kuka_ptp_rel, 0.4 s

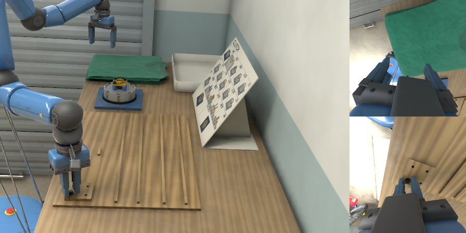R joints 65 -2 103 0 -101 -164, 224 -530 38, 0 0 -100, 99 15 0, 20. L joints 16 24 86 0 -111 30, 553 352 137, 0 0 -100, 72 -70 0, 94. Torso joints 735. Base. Camera 43 -1519 777, 38 80 -46, 91 -40 7

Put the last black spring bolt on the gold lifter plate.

R: PTP_REL {A1 -0.03, A2 0.03, A3 -0.04, A4 -0.01, A5 -0.05, A6 -0.32}
R: GRIP(1.9)
